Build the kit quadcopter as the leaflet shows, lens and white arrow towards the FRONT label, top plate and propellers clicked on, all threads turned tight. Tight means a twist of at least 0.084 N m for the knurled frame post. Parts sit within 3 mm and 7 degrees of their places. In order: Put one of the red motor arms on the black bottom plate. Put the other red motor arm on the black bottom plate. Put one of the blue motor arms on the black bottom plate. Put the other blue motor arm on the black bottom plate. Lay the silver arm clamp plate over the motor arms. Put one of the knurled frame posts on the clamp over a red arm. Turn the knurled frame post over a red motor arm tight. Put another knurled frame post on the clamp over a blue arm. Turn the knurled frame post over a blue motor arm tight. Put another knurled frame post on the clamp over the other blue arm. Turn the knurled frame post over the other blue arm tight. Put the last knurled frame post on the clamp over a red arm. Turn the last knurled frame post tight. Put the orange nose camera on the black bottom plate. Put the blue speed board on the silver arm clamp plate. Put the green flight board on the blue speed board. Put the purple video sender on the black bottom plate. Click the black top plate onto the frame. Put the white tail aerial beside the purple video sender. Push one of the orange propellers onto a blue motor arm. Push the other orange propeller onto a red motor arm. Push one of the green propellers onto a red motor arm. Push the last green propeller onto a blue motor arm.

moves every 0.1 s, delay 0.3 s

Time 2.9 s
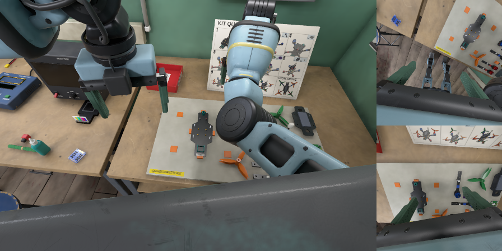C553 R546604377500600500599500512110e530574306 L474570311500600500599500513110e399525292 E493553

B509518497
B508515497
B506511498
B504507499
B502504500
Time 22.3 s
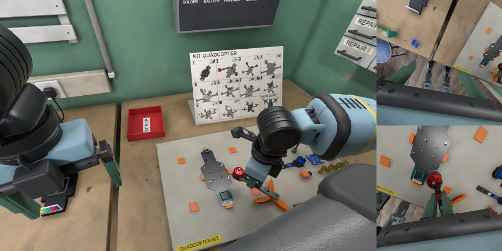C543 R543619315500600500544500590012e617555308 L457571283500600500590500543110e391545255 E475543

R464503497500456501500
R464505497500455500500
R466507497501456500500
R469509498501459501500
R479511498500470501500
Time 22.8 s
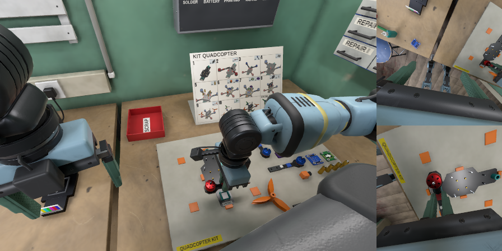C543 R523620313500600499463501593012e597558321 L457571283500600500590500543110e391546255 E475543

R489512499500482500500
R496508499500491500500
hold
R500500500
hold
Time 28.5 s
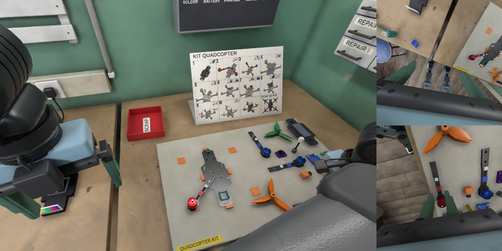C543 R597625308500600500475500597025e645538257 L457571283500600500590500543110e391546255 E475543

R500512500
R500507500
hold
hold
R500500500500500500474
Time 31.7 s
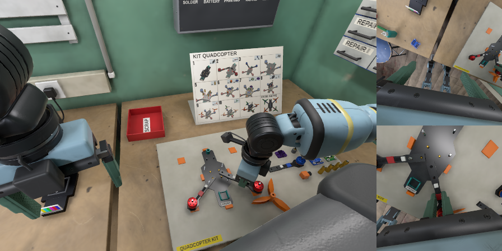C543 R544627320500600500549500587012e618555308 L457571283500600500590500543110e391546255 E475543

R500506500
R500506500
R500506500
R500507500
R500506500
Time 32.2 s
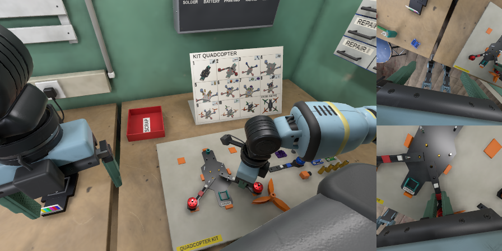C543 R544630321501600500548500588012e617556308 L457571283500600500590500543110e391546255 E475543

R500506500
hold
hold
hold
R500501500500500500510
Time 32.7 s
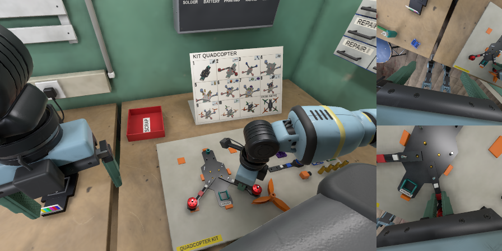C543 R544633321501600500548500588012e617557308 L457571284500600500590500543110e391546255 E475543

R500501500500500500509
hold
hold
R500495500500502500500
R500487500500504500500
R504480502500513500500
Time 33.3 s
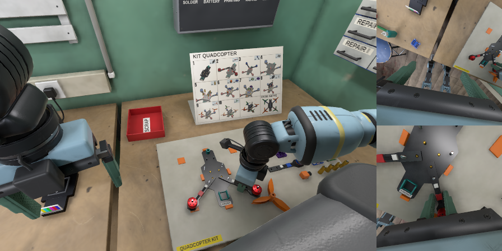C543 R544633321501600500548500588021e617557308 L457571283500600500590500543110e391546255 E475543

R510475504500528500500
R517476507500538500504
R524481510500542500500
R529487513500543500500
R531492514500543500500
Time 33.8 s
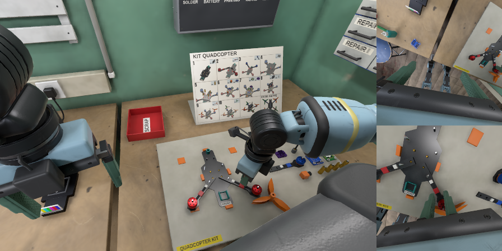C543 R548623322500600500577500564025e621553305 L457571284500600500590500543110e391546255 E475543

R531495514500543500500
R532498514500544500500
R532499514500543500500
R533500514500543500500
R532501514500543500500
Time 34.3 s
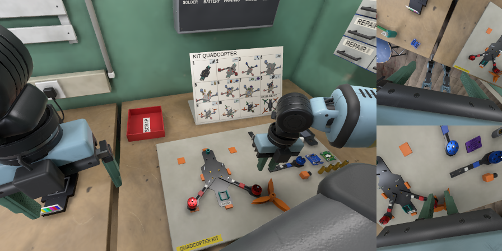C543 R564619329500600500599500488025e631549294 L457571283500600500590500543110e391546255 E475543

R532502514500543500500
R532503513500542499500
R531505513500541499500
R524507511501535500500
R516508507501525500500
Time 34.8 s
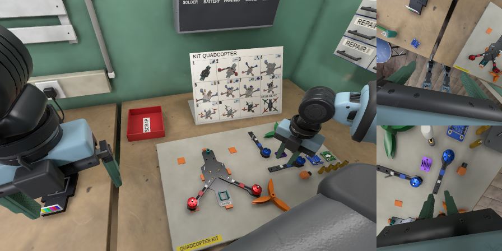C543 R581619337500600499561499420025e636546285 L457571283500600500590500543110e391546255 E475543

R508507503500515500500
hold
hold
hold
R500500500
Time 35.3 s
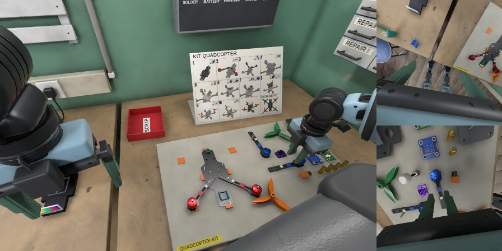C543 R589622340500600500524500403025e637546284 L457571283500600500590500543110e391546255 E475543

R500505500
R500513500
R500519500
R501521500
R500518500
R500514500
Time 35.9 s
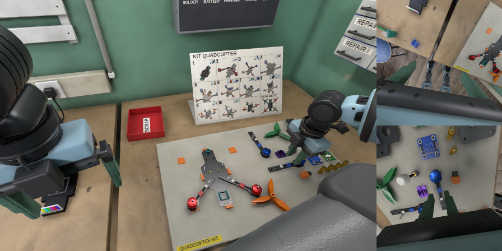C543 R589626340500600500524500403025e636547285 L457571284500600500590500543110e391546255 E475543

R500509500
hold
R500501500
R500500500500500500474
hold
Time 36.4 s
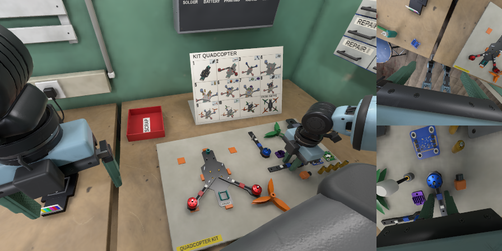C543 R589634340500600500524500403025e635548286 L457571283500600500590500543110e391546255 E475543

hold
hold
hold
hold
R499491500500498500500
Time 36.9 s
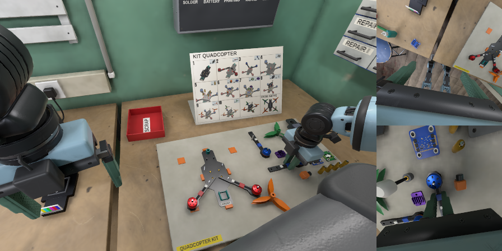C543 R589634340500600500524500403012e635548287 L457571283500600500590500543110e391546255 E475543

R497482501500496500500
R485474503500492500500
R471472505500487500500
R460477507500484499500
R453486508500484500500
R450494508500484500500
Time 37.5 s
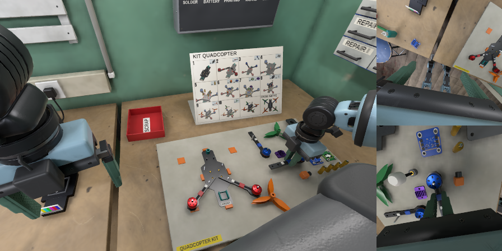C543 R585625341500600500533500406012e634548288 L457571284500600500590500543110e391546255 E475543

R450498508500483500500
R450500508500483500500e469510533
R450503508500484500500
R452507508501485501500
R456511507500486501500
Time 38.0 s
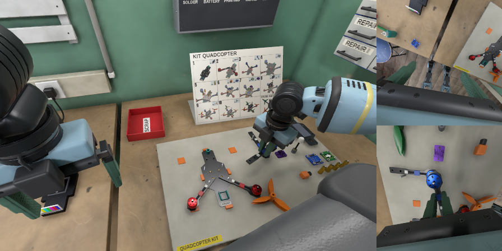C543 R559620345500600500560500420012e621554305 L457571283500600500590500543110e391546255 E475543

R471514505500489500500
R486515502500493500500
R496510500
hold
hold
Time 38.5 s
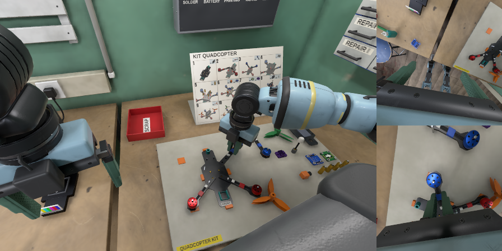C543 R539625349501600500578499437012e607560315 L457571283500600500590500543110e392546255 E475543

hold
R500501500501500499500
R500502500502500498500
R500504500
R500506500
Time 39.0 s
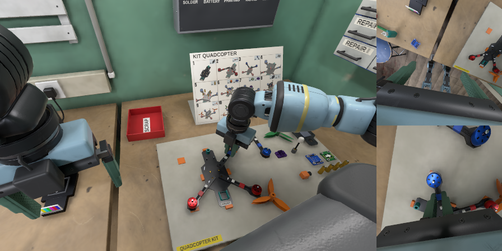C543 R538627349501600500579500438012e606561315 L457571283500600500590500543110e391546255 E475543

R500507500
R500506500
R500506500
R500506500
R500506500
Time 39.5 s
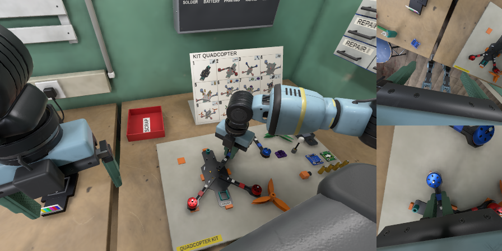C543 R538630349502600502579500438012e606562315 L457571283500600500590500543110e391546255 E475543

R500506500
hold
hold
R500503500499500501500
hold
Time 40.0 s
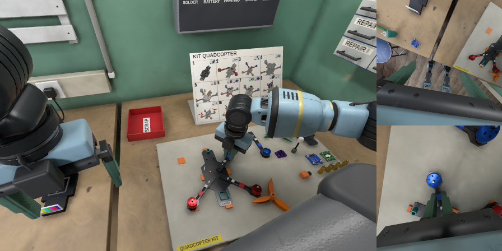C543 R538632349502600503579500438012e605563316 L457571284500600500590500543110e391546255 E475543

R500502500
R500498500
R500494500
R500490500
R500488500
R500488500
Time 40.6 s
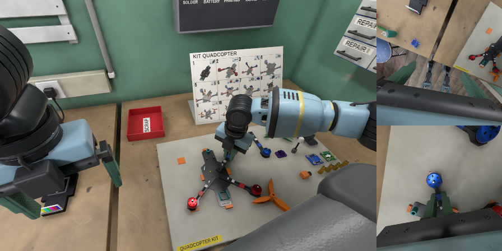C543 R538631349501600502579500438012e606562315 L457571283500600500590500543110e391546255 E475543

R500490500e500493501
R500494500
hold
hold
hold
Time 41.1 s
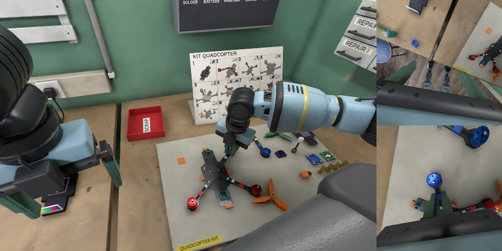C543 R538626349501600502579500438012e606560316 L457571284500600500590500543110e391546255 E475543

R500502500502499498500
R499504500503499497500
R499506500
R500506500
R501507500
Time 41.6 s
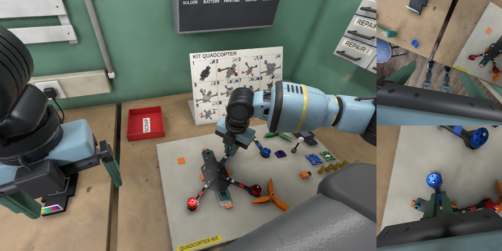C543 R538627349504600504579500439012e606560316 L457571284500600500590500543110e391546255 E475543

R500506500501500500500
R500506500
R500506500
R500507500
R500506500
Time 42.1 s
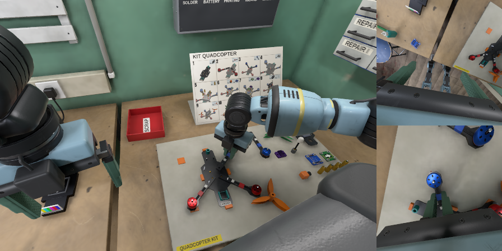C543 R538631349504600505579500439012e605562316 L457571284500600500590500543110e391546255 E475543

hold
R500501500
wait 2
R500501500500500500510
R500501500500500500509
R500500500
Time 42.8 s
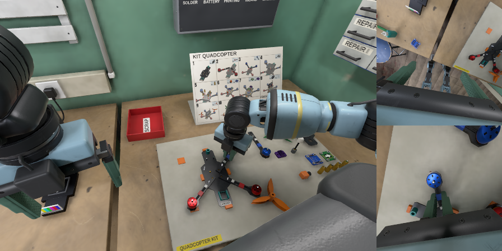C543 R538633349504600505579500439012e605563316 L457571284500600500590500543110e391546255 E475543

hold
R500495500
R500487500500498500500
R501482501500488499500
R502483501499473499500
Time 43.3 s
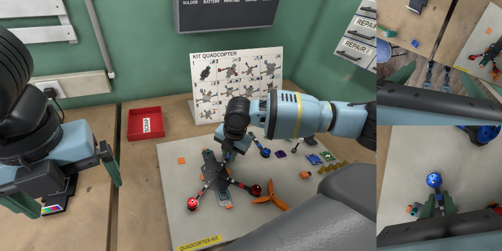C543 R538633349504600505579500439021e605563316 L457571284500600500590500543110e391546255 E475543

R503485502498462498500
R505487502498458498500e504490500
R508488504498457498500e505489499
R511490504498456498500
R512491505498456499504
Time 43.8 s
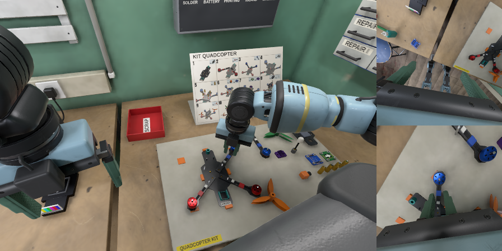C543 R539625349504600505597498477021e607558316 L457571284500600500590500543110e391546255 E475543

R513494506498456499500
R514495507498456498500
R514496506498456498500
R514497506498456499500e508494495
R514498507499456499500e508493495
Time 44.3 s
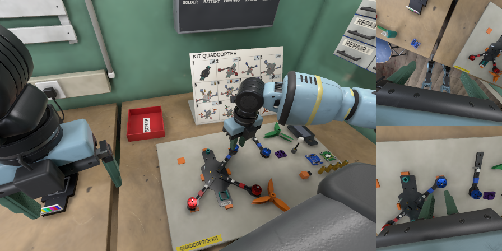C543 R545620352502600504583496555025e611555313 L457571284500600500590500543110e391546255 E475543

R514499507499456499500
R514500506498456499500
R514500506498456499500
R515500506499456499500
R515500507499456500500
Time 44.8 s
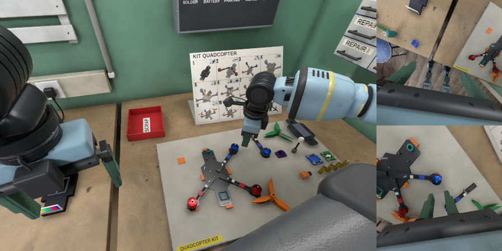C543 R553618355502600502516497599025e615553311 L457571283500600500590500543110e391546255 E475543

R514501506499456500500
R514501506499456499500e505496496
R515501507500456499500e505495496
R514501507500456500500
R514503506499456500500
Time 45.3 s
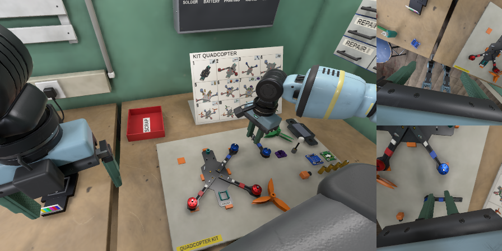C543 R560619359501600501439500579025e618552308 L457571283500600500590500543110e391546255 E475543

R514504506499456500500
R513505506499458500500
R510506504499464500500
R506506502500474500500
R502504501500484500500
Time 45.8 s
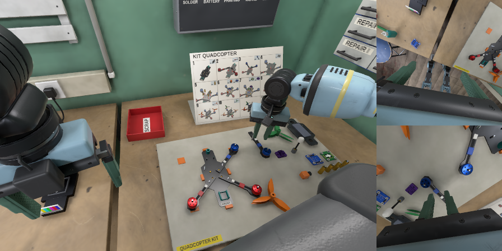C543 R568620362500600500401500510025e620552306 L457571283500600500590500543110e391546255 E475543

hold
hold
hold
R500509500
R501518500
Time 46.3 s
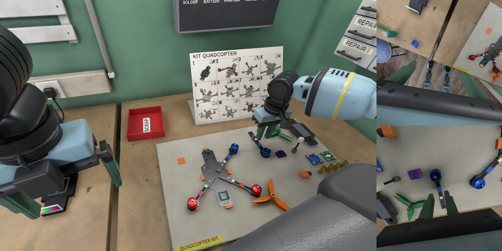C543 R570622363500600500403500476025e620553306 L457571283500600500590500543110e391546255 E475543

R501522499
R500520500e497503502
R500517500e497500503
R500512500e498502502
R500507499
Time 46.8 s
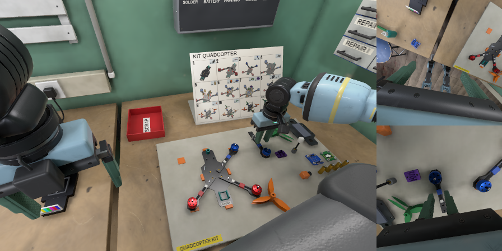C543 R570629363500600499403500476025e619555307 L457571283500600500590500543110e391546255 E475543

hold
hold
R500500500500500500474
hold
hold
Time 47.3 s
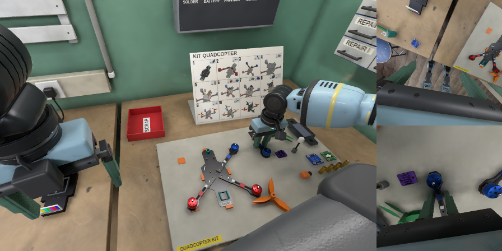C543 R570633363500600500403500476025e618555307 L457571283500600500590500543110e391545255 E475543

hold
hold
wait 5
R500490500
R499479500500501500500
R493468498500508500500
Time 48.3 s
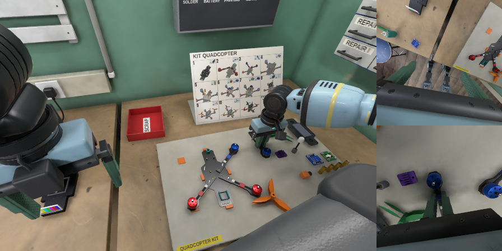C543 R570633363500600500403500476012e618555307 L457571283500600500590500543110e391546255 E475543

R484464495500517500500
R472473491500528500500
R462487488499537500500
R457496486499542500500e482501515
R455498485500544500500e479501516
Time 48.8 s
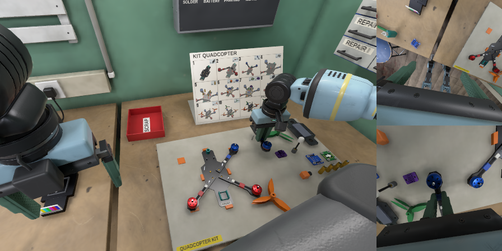C543 R566620361500600500400500494012e618552308 L457570283500600500590500543110e391545255 E475543

R454498485500544500500e476503517
R454500485500544500500e474505517
R454500485500544500500e472505517
R455500485500544501500e471506516
R454502485500545501500e468507515
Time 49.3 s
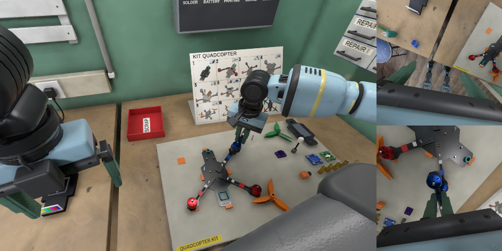C543 R542618354501600500425501566012e606554316 L457571284500600500590500543110e391546255 E475543

R453504485500546500500e464507515
R454507485500546500500
R456513485500545501500
R465516489500538501500
R481518494500526500500
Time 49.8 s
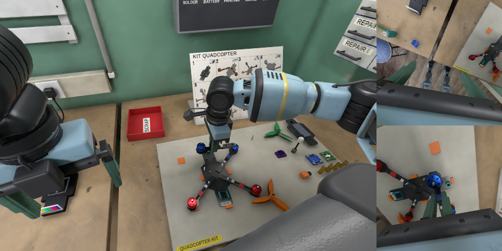C543 R517619346501600500498500600012e588558325 L457571284500600500590500543110e391546255 E475543

R493514497500514500500
R498507499500506501500
hold
hold
R501501500
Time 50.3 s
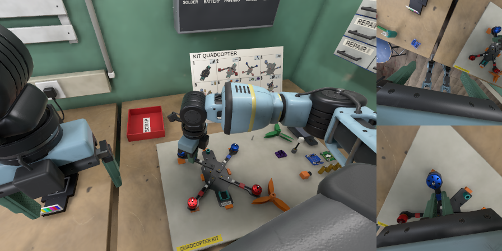C543 R505627342500600500547500588012e580563326 L457571283500600500590500543110e391546255 E475543

R501502501
R501504501
R500506500
R500507500
R500506500
